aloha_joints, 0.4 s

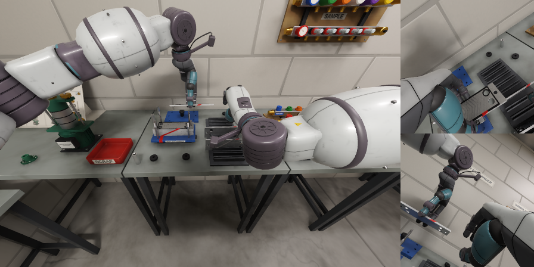R joints 143 51 -113 140 -2 -87 105, 721 -117 1002, 80 0 -60, 60 0 80, 26, tips 21 34 153, 29 81 155, 5 81 154. L joints 133 28 -78 88 84 -96 58, 792 23 992, -40 -1 -92, -92 2 40, 53, tips 22 -20 153, 30 -93 154, 5 -93 154. Torso joints 268. Base. Head -1 37. Camera 268 -3 1230, 79 -2 -61, -2 -100 0
[2.314, 0.491, -1.368, 1.539, 1.458, -1.684, 1.015, 0.44, 0.022, -0.020, 0.153, 0.030, -0.093, 0.154, 0.005, -0.093, 0.154, 2.501, 0.891, -1.980, 2.448, -0.035, -1.525, 1.828, 0.22, 0.021, 0.034, 0.153, 0.029, 0.081, 0.155, 0.005, 0.081, 0.154, 0.268, 0.000, 0.000, 0.000, -0.025, 0.654]

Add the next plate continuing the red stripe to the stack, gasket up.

[2.313, 0.627, -1.373, 1.749, 1.310, -1.603, 1.072, 0.32, 0.023, -0.039, 0.150, 0.030, -0.083, 0.153, 0.005, -0.087, 0.153, 2.607, 0.961, -1.938, 2.444, 0.408, -1.379, 1.716, 0.22, 0.021, 0.034, 0.153, 0.029, 0.081, 0.155, 0.006, 0.081, 0.154, 0.267, 0.000, 0.000, 0.000, -0.026, 0.654]
